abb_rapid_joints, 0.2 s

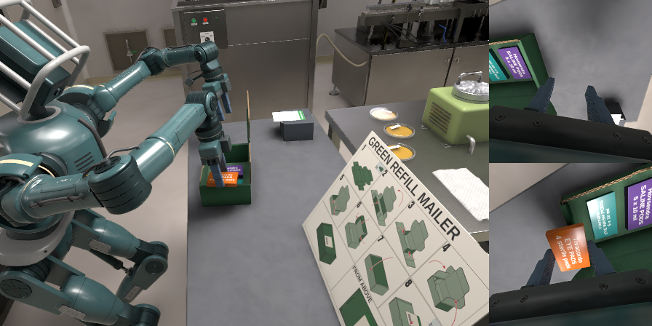R joints 111 26 -95 94 -79 91 -104, 481 -84 111, 14 -3 -99, 15 99 -1, 53. L joints 112 51 -92 97 101 -92 23, 497 237 142, 19 -9 -98, 40 92 -1, 52. Torso joints 258. Base. Camera 522 -849 648, 2 84 -55, 100 -6 -5
T_ROB_R: MoveAbsJ [111.1,25.9,-95.2,93.5,-78.9,91.4,-104.2], vmax, fine, tool0;
T_ROB_R: g_MoveTo 53.5;
T_ROB_L: MoveAbsJ [111.9,50.8,-91.8,96.6,101.1,-92.0,23.4], vmax, fine, tool0;
T_ROB_L: g_MoveTo 51.9;
Set_torso [257.6];
Set_base [0.0,0.0,0.0];

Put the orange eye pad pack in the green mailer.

T_ROB_R: MoveAbsJ [109.9,16.7,-94.3,87.5,-79.7,90.7,-104.5], vmax, fine, tool0;
T_ROB_R: g_MoveTo 49.8;
